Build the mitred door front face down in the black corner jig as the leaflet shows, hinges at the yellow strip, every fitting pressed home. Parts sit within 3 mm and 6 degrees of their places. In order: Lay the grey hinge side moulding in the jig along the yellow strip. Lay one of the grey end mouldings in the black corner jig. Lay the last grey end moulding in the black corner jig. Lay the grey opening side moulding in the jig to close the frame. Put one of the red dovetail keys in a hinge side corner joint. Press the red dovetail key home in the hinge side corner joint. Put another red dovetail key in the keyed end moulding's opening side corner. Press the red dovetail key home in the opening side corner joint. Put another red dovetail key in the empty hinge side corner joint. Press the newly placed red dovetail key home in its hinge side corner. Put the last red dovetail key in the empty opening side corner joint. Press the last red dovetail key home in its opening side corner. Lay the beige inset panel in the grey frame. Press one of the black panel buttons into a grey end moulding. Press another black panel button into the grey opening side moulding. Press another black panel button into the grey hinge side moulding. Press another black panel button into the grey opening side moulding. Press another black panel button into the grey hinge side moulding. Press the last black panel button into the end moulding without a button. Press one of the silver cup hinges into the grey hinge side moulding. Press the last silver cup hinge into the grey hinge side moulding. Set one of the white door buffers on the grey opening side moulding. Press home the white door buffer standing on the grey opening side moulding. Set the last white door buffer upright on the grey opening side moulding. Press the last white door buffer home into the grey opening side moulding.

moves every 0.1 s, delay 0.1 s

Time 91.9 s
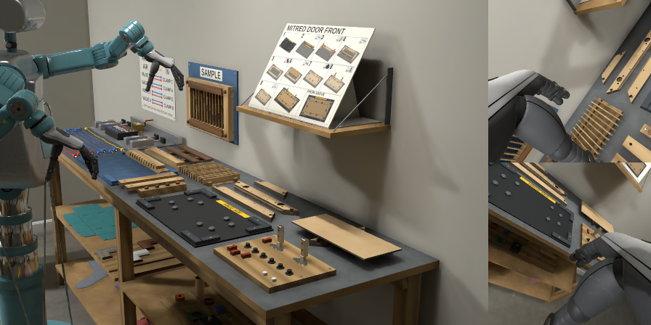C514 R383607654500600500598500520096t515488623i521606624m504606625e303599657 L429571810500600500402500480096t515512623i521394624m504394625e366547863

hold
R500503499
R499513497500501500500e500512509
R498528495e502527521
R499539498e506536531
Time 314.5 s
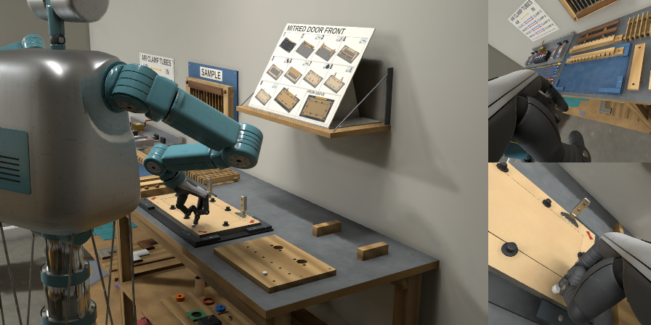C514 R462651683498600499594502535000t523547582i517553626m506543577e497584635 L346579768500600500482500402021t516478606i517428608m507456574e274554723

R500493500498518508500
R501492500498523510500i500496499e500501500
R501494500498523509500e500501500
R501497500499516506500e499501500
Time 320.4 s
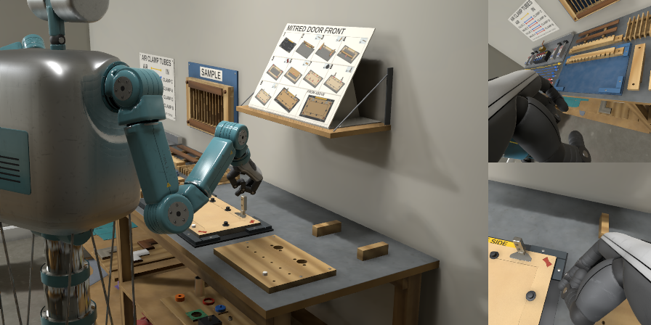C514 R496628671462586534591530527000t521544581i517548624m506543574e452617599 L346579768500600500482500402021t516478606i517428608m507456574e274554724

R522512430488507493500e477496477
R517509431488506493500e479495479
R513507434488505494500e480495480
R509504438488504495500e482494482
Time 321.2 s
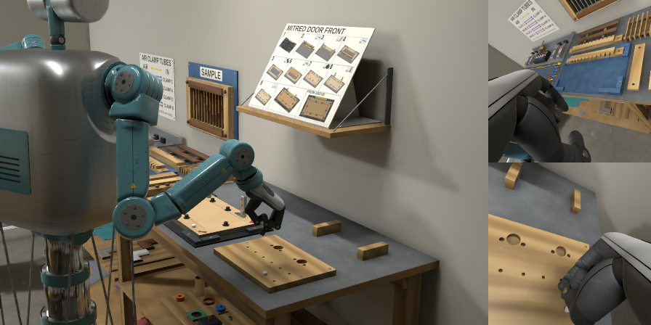C514 R510634616480598509598519505000t521544581i517548624m506543574e436613582 L346579768500600500482500402021t516478606i517428608m507456574e274554723

R499498475494502499500e493496494
R500498484496501499500e496497496
R500500492
hold
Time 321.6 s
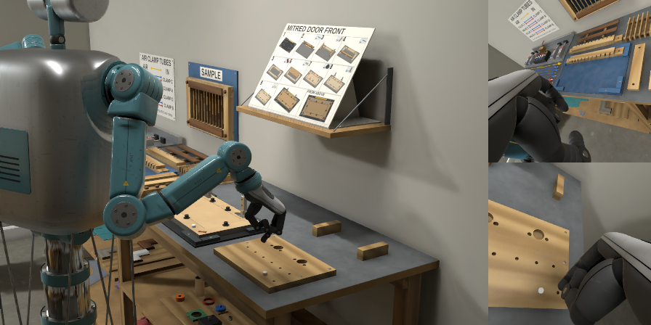C514 R510634604483599501599517501000t521544581i517548624m506543574e432611579 L346579768500600500482500402021t516478606i517428608m507456574e274554723

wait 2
Rt500501502i499503501
Rt499499517i498517504
Rt497481538i497537504
Rt495458541i498549499
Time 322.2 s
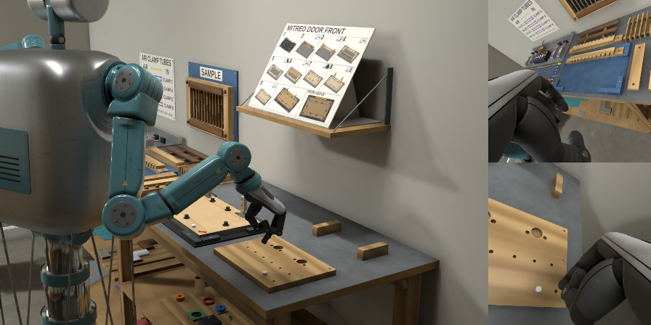C514 R510634604483599500599517501000t521544584i516553625m506543574e432611579 L346579768500600500482500402021t516478606i517428608m507456574e274554723

Rt496447527i500542496
Rt497461508
Rt499480498
Rt499492498
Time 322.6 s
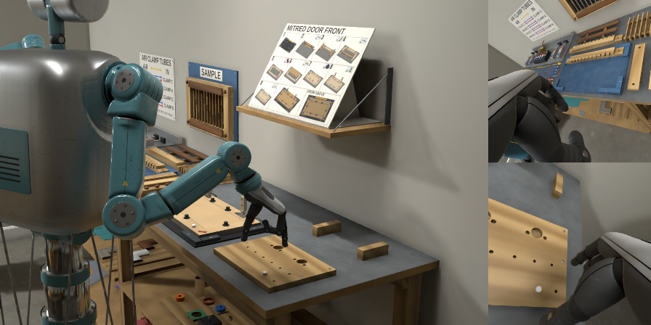C514 R510634604483599500599517501063t516495625i515603624m506543574e432611579 L346579768500600500482500402021t516478606i517428608m507456574e274554723

hold
Rt500505501i500491502
R500503500500500499500t500512501i500486502e497499497
R500507500500500498500t500515500i500484498e494497495
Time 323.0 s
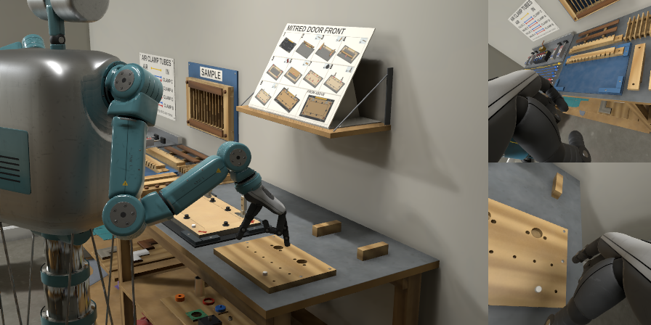C514 R510634604483599500599517501070t515489623i515604624m506543574e432611579 L346579768500600500482500402021t516478606i517428608m507456574e274554723

R500509500500500498500t500512496i500488493e492496493
R500509500500500498500t500510490i500489486e493495493
R500509501500501498500t501512484i501489485e493495494
R500509501500501497500t501509486i501489489e493495494
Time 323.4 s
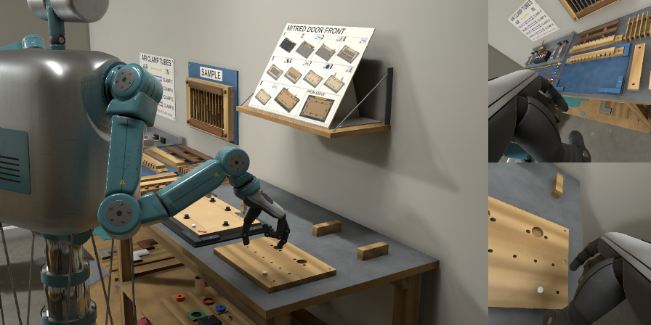C514 R510637604486599500599514501042t515507621i515584619m506543574e430609577 L346579768500600500482500402021t516478606i517428608m507456574e274554724

R500509501500500497500t501511491i501490495e493496494
R500509500500500498500t501511496i501491499e494496494
R500510500500500498500t501510499i501495500e494496495
R500511500500500497500t500503499i501495500e493495495
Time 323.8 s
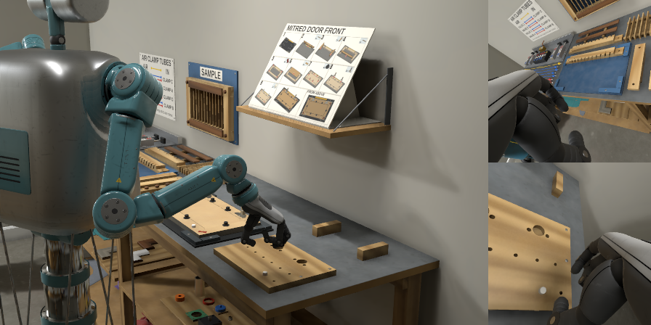C514 R510641604489599500599511501023t517520607i517571608m506543574e427608574 L346579768500600500482500402021t516478606i517428608m507456574e274554724

R500511501500500497500e493496495
R500511501500500497500t500499500i500498500e494496496
R500511501500500497500t500502500e495496496
R501511500500500497500t501503500e495496496
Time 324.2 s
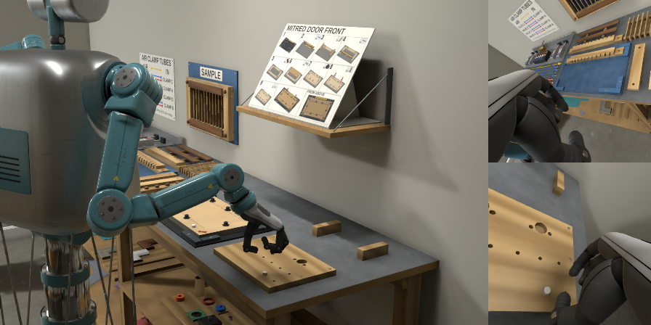C514 R510645605493600500600507500017t517523606i518567608m506543574e425606572 L346579768500600500482500402021t516478606i517428608m507456574e274554724

R500511500500501497500t500501499i500498499e496497497
R500511500500501497500t500503499i501495498m500500498e496497497
R500509501500500498500t500501500i500499500m500501500e499496496
R501507500i500502501m500500501e501496494
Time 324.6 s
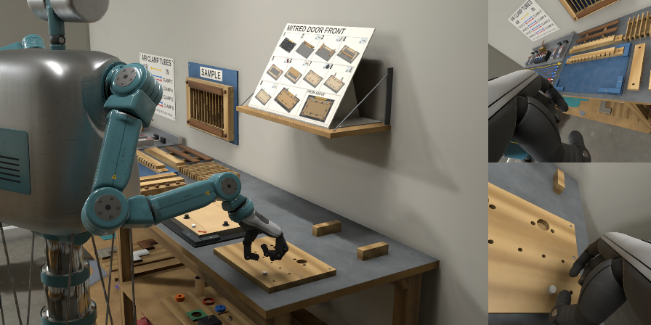C514 R511650605497600500600503500013t517526606i518565607m506543574e423605571 L346579768500600500482500402021t516478606i517428608m507456574e274554724

R500506500500500499500t500500501e502496494
R500506500e502496494
R500506500e502496495
R500506500500500499500e502496495
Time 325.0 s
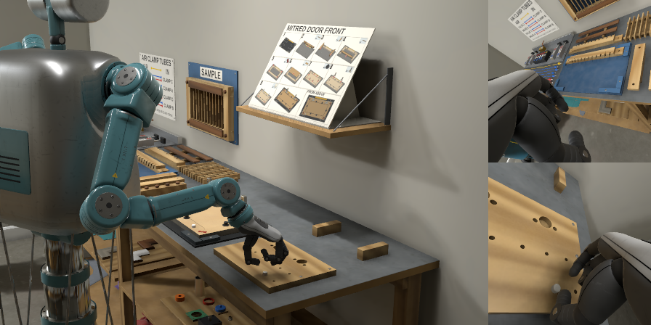C514 R511653605499600500600501500013t517527607i518567608m506543575e423603568 L346579768500600500482500402021t516478606i517428608m507456574e274554724

R500506500e502496495
R500505500e503497495
R500503500e502498497
hold
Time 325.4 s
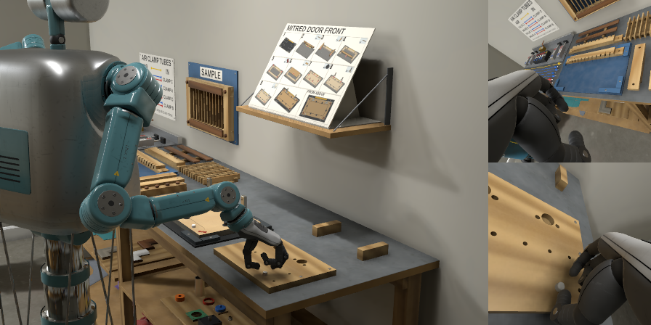C514 R511655605500600500600500500013t517527607i518567608m506543575e424601566 L346579768500600500482500402021t516478606i517428608m507456574e274554723

hold
R500501501t500501500i500499500
R500507501t500505500i500495500e503498496
R500512501501500500500e506495493
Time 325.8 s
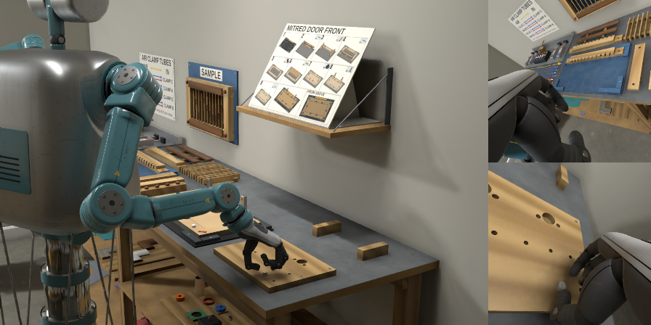C514 R511656605500600500600500500013t517527607i518566608m506543575e425601566 L346579768500600500482500402021t516478606i517428608m507456574e274554723

R500510500i500495500e504496495
Ri501495500e501498498
Rt501501500i501495500
R500500500t501502500i501495500
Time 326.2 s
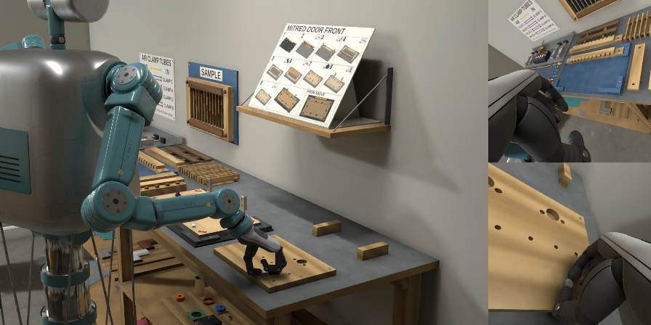C514 R511659605500600501600500500005t517532607i518560608m506543575e426600564 L346579768500600500482500402021t516478606i517428608m507456574e274554723

Rt500503500i500495500
Rt500504500i501495500
Rt500500499i500499499
Rt500502497i500497497m500500498
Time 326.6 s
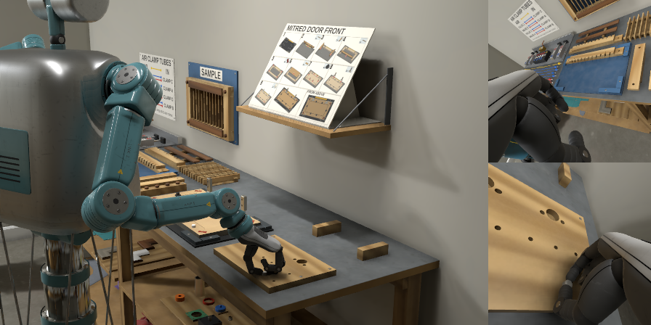C514 R511659605500600501600500500001t518534608i519556609m506543575e426600564 L346579768500600500482500402021t516478606i517428608m507456574e274554723

Rt501504496i501495496m500500497
R500494500e502496495
R500484500t500505498i501494497m500500497e505491490
R499478507500499500500m500500497e506493492
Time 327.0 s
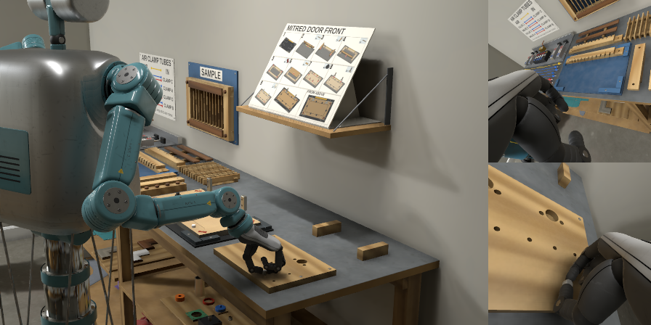C514 R511657605500600500600500500001t518534606i519557608m506543572e427599564 L346579768500600500482500402021t516478606i517428608m507456574e274554723

R497478519500498500500m500500497e507501500
R494484534500497500500m500500497e509511510
R491493549500496500500e511520521
R487499558500494500500i501493497m500500497e514523525
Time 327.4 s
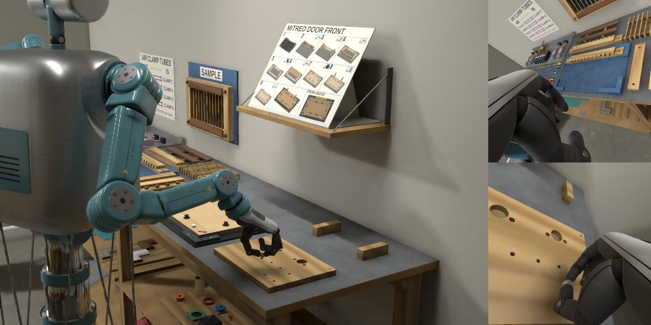C514 R509650615500600500600500503001t518534606i518557608m506543568e430599563 L346579768500600500482500402021t516478606i517428608m507456574e274554723

R482500560500493500500e515521526
R477500558500493500500m500500497e510519527
R473500557500492500500e506518529
R471501556500492500500e511515527
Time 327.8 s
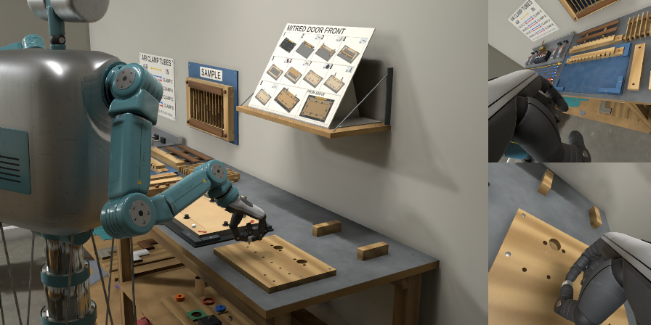C514 R501650640500600500599500513001t518534606i518556608m507544565e435608575 L346579768500600500482500402021t516478606i517428608m507456574e274554724

R470501555500492501500m500501498e512514528
R470501555500492501500e511514532
R470501555501492501500e514512534
R469500555501492500500e515511536
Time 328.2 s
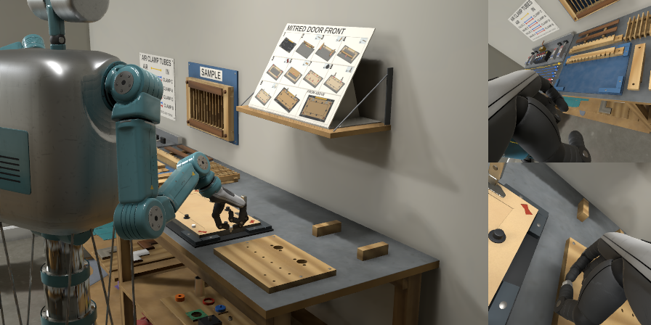C514 R488650663500600500597500524001t518534606i518556609m507544563e439615587 L346579768500600500482500402021t516478606i517428608m507456574e274554723

R469500554500492500500e516509539
R469500554500492501500e518506541
R468500554501492501500e520503543
R467501554501492501500e519501545
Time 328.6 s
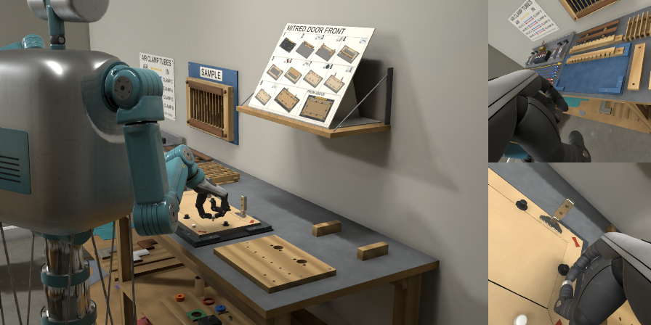C514 R475650686500600500594500535001t518534606i518556609m507545563e446619604 L346579768500600500482500402021t516478606i517428608m507456574e274554724

R467501553500492501500e515498547
R467500552500492501500e502496548
R466500552500492501500e490496547
R466500552501492501500e484494546
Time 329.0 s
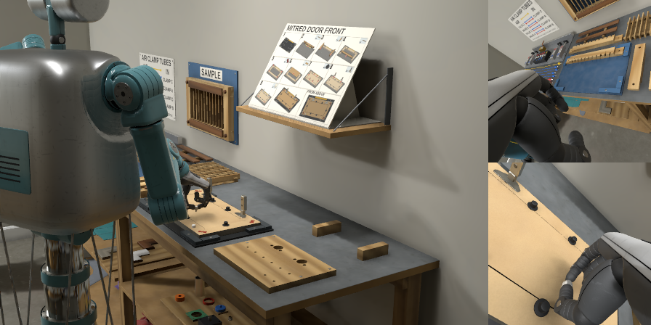C514 R461651708500600499589500545001t518534606i518556609m507545563e450618624 L346579768500600500482500402021t516478606i517428608m507456574e274554723

R466500553501491500500e485490545
R464500552501491500500e495484547
R462500549501491501500e505479549
R461500540501492501500e507476544
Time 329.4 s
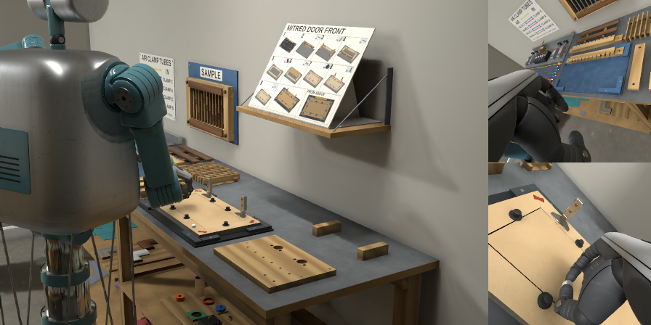C514 R446651730500600500583500556001t518534606i518556609m507545563e445614644 L346579768500600500482500402021t516478606i517428608m507456574e274554723

R460500530501493501500e503477537
R466503519500495501500e500482527
R477509511500496501500e499488517
R488510506e500494508
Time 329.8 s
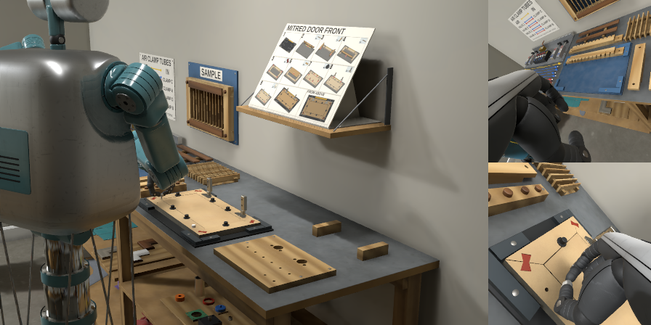C514 R431652742500600500578500563001t518534606i518556609m507545563e446605660 L346579768500600500482500402021t516478606i517428608m507456574e274554724

R496506502t501504498i502493495m500501500e500498503
hold
hold
R499500499499500500500t500506498i501492495
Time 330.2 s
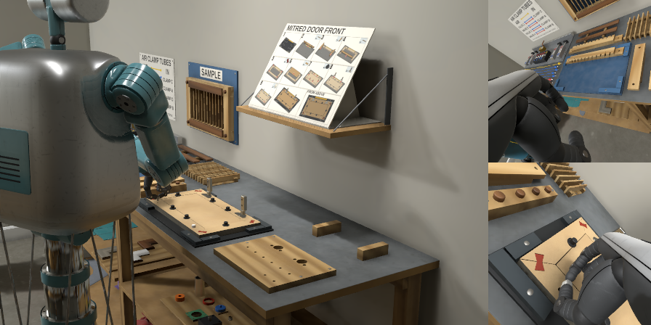C514 R429654743500600500577500564001t518534606i519556608m506545563e446603662 L346579768500600500482500402021t516478606i517428608m507456574e274554724

R498501499t501512494i502487491m500499501e503497503
R498501499499499500500t502516492i503483488e505495504
R500502500t502517491e505496503
R500504500i504482488m500500499e503497503
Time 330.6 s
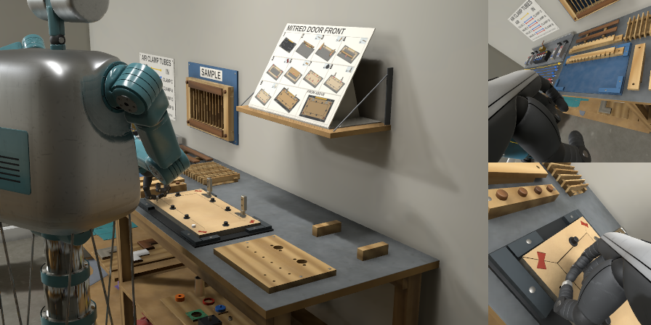C514 R428654742500600499576501565001t518534606i519556608m507544564e447602663 L346579768500600500482500402021t516478606i517428608m507456574e274554724

R500506500i504482487e503498503
R500506500e503497502
R501507499e502498502
R501512498e501499502
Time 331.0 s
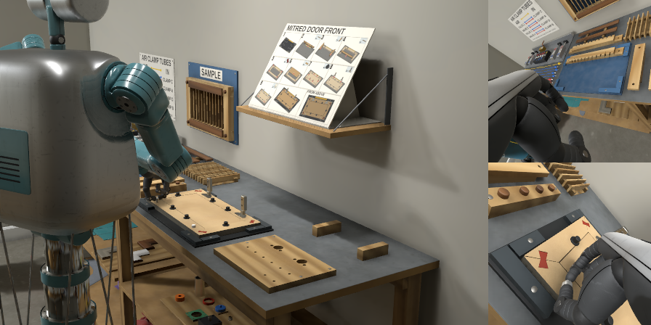C514 R428655742500600499576501565001t518534606i519556608m507545563e448600664 L346579767500600500482500402021t516478606i517428608m507456574e274554724

R501515498e501500501
R501516498t502518490i504482488e499501500
hold
Rt502514494i503485491
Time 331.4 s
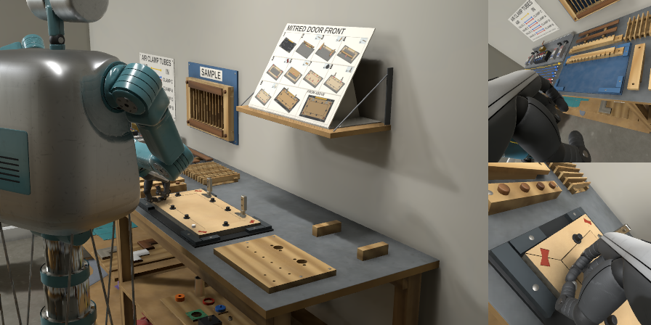C514 R428658743499600499576501565000t518540602i520550604m507545563e450600665 L346579768500600500482500402021t516478606i517428608m507456574e274554723

R502505496t502512495
hold
Rt502512494i503488493
R502506497499501500500t500498503i500501502m500499512
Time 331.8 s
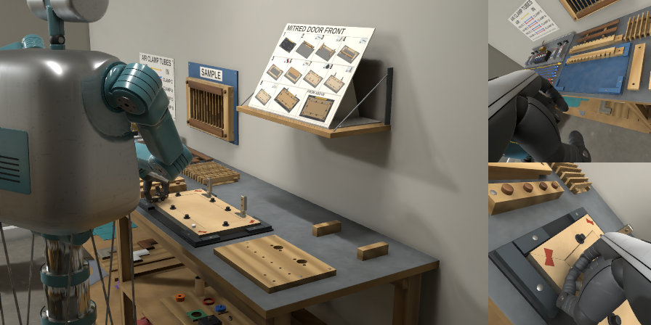C514 R428658743499600500576501565000t518540603i520550605m507545563e449600665 L346579768500600500482500402021t516478606i517428608m507456574e274554723

Rt501504499i501495498m500499509
Rt502510495i502490494m500500505
R503508497t502513493i502487492m500500497
R503509497t502512494i502489493m500500497e502500500
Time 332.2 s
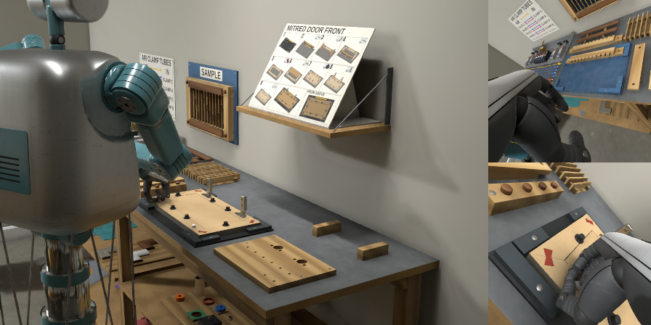C514 R428658743499600500576501564000t518540604i520550606m507544570e449600665 L346579768500600500482500402021t516478606i517428608m507456574e274554723

R503510496t502510496i502490495m500500497e502499501
Rt501508497i501493496m500500497
Rt501505499i501495498m500501498
hold
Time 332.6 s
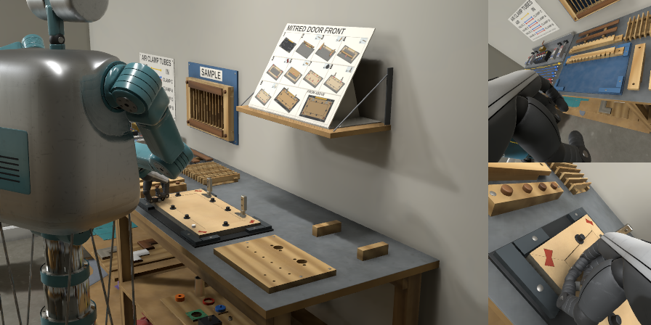C514 R428658743499600500576500565000t518540604i520550606m507544566e450599666 L346579768500600500482500402021t516478606i517428608m507456574e274554723

Rt500503500i500497499m500500501
Rt500501501i499499500m500500502
Rm500500503
R503510496
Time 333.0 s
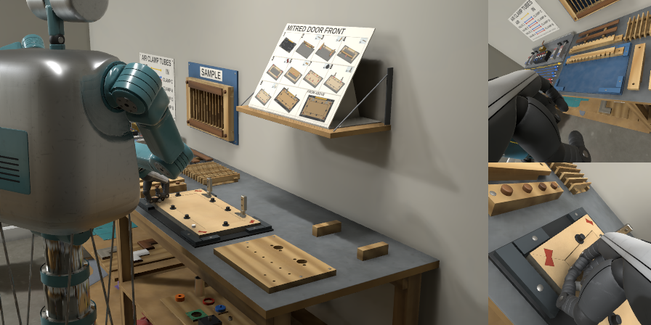C514 R428658743499600500576500565000t518540603i520550606m507544567e450599666 L345579768500600500482500402021t516478606i517428608m507456574e274554723

R503512496i500498500m500500502
R503514496t500502501e501500500
Rt501503501i501497500
Rt501503500i501496499
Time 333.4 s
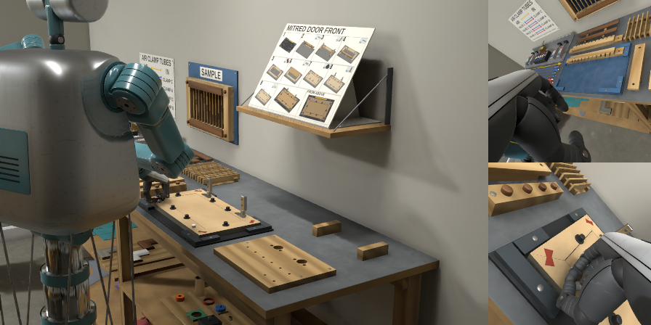C514 R428658743499600501576500565000t518540603i520550605m507544569e450598666 L346579767500600500482500402021t516478606i517428608m507456574e274554723

R501501501500500500500t501504500m500500499
Rt500505500i500496499
Rt500505499i500495498
Rt501506498m500500499
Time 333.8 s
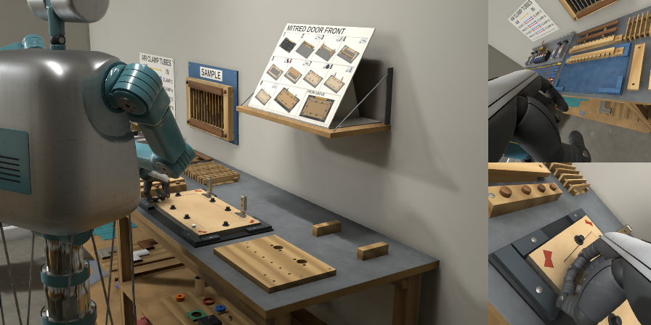C514 R428658743499600502576499565000t518540604i520550606m507544569e451598666 L346579768500600500482500402021t516478606i517428608m507456574e274554724

Rt501506497i501494496
Rt501503499i501497498m500500497
R500502500t501500500i501499499m500500498
R500499500t500497501i500504501m499500500
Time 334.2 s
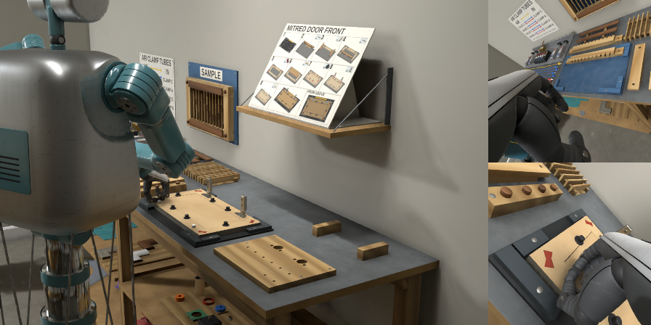C514 R428658743499600501576499565000t518540604i520550607m507544567e450598666 L346579768500600500482500402021t516478606i517428608m507456574e274554724

R499496501t499490503i498513502m499499505e503495504
R499491501t499486502i497517501m500500506e506492506
R499487501i498515500m500500506e507492506
R500486500i499508500m500500504e507493505
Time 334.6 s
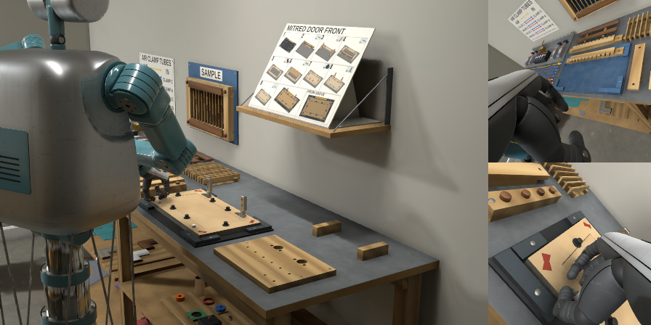C514 R428655743500600501576500565009t517530607i518564608m506543571e452597668 L346579768500600500482500402021t516478606i517428608m507456574e274554723

R501487500e506493504
R500492500m500500501e504495503
Ri500499500
Rt500501500
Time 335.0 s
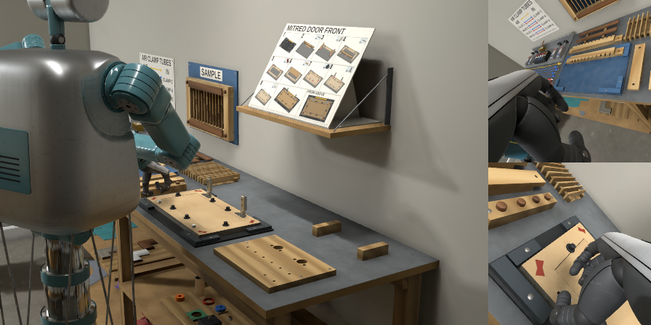C514 R428651743500600501576500565015t517525607i518569608m506543574e454594669 L346579768500600500482500402021t516478606i517428608m507456574e274554723

hold
hold
R501493499505501504500
R502489497511503508500
R504493495516505511500
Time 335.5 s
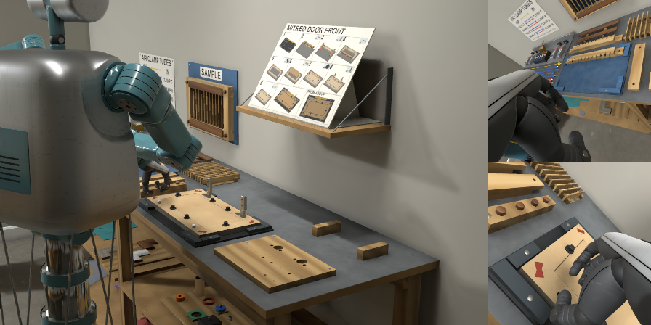C514 R428649743496600506577499564014t517526607i518568608m506543574e456594668 L346579768500600500482500402021t516478606i517428608m507456574e274554723

R505500494519506513500
R505505493521507515500
R504506493522507515500
R503506493522506515500e512515466
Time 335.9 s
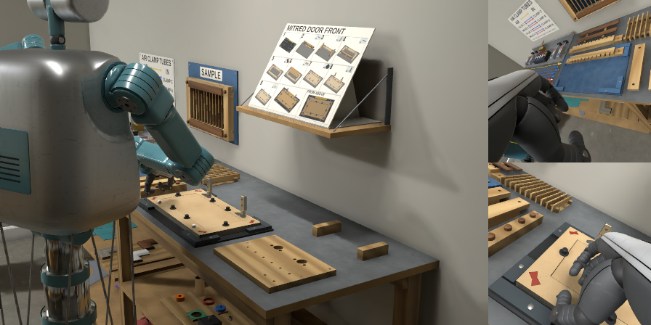C514 R429648742479592534583498556014t517526607i518568608m506543574e464601657 L346579768500600500482500402021t516478606i517428608m507456574e274554723

R503507494521506514500e509513468
R502511495517505512500
R502514496512504508500
R501510498507502504500
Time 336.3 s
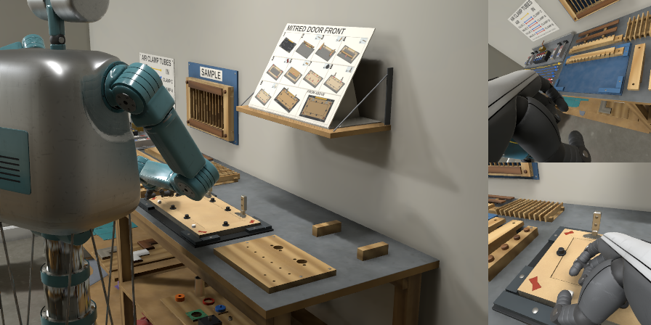C514 R429651741467574559587500549014t517526607i518568608m506543574e467607644 L346579768500600500482500402021t516478606i517428608m507456574e274554723

hold
hold
hold
R500502500501503501500
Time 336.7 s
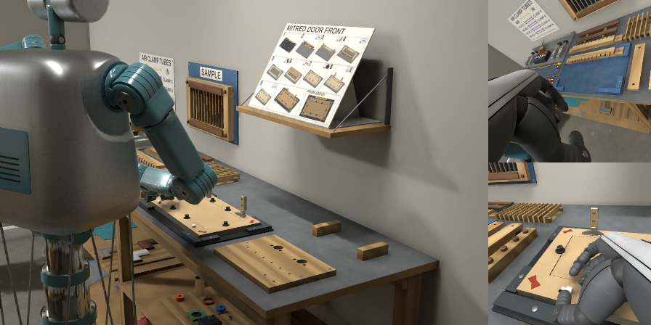C514 R430653740466571562588500548014t517526607i518568608m506543574e467609641 L346579768500600500482500402021t516478606i517428608m507456574e274554723

R500503500502506502500
R500502500502505501500
hold
hold
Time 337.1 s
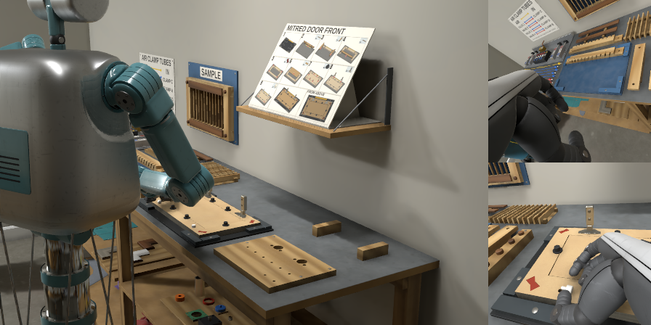C514 R430654741469569566590500543014t517526607i518568608m506543574e464610640 L346579768500600500482500402021t516478606i517428608m507456574e274554723

R500507500t501502500i500497500
R499512500t501504500i500495500
R499509499i500495500
Rt500503500i500495500
